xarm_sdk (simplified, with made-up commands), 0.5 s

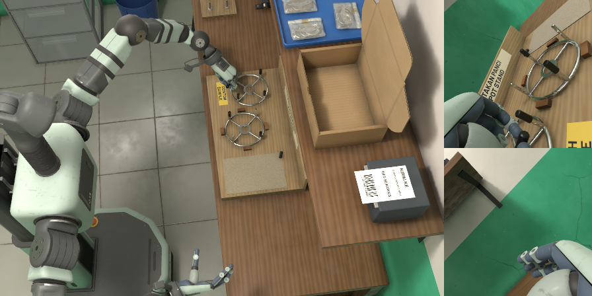R 475 -230 248, 45 89 9, 89 -44 -11, 81, tips 13 -10 103, 18 89 104, 3 90 105, -11 90 102. L 545 433 80, 17 -8 -98, -75 64 -18, 1, tips 14 -29 90, 15 -48 91, 6 -37 57, -8 -35 51. Base. Camera 525 -617 1634, -1 46 -89, 100 -4 -3
right.set_servo_cartesian([475.3, -230.4, 247.6, -48.7, -81.8, -68.0])
right.set_gripper_position(850)
right.move_thumb(12.5, -10.3, 103.3)
right.move_index(17.8, 89.0, 104.3)
right.move_middle(3.3, 89.6, 105.3)
right.move_ring(-10.6, 89.9, 102.2)
left.set_servo_cartesian([545.2, 433.0, 79.7, -169.6, 3.1, -130.2])
left.set_gripper_position(10)
left.move_thumb(14.3, -28.7, 89.8)
left.move_index(15.4, -48.1, 90.9)
left.move_middle(5.8, -36.5, 57.1)
left.move_ring(-8.4, -35.0, 51.2)
base.move(0.0, 0.0, 0.0)

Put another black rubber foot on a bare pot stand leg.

right.set_servo_cartesian([475.3, -230.4, 247.5, -48.3, -81.8, -68.3])
left.set_servo_cartesian([572.0, 402.2, 110.3, -164.9, -14.7, -120.2])
left.set_gripper_position(6)
left.move_thumb(14.5, -30.4, 89.0)
left.move_index(15.1, -46.7, 90.4)
left.move_middle(5.7, -36.5, 57.0)
left.move_ring(-8.4, -35.0, 51.1)
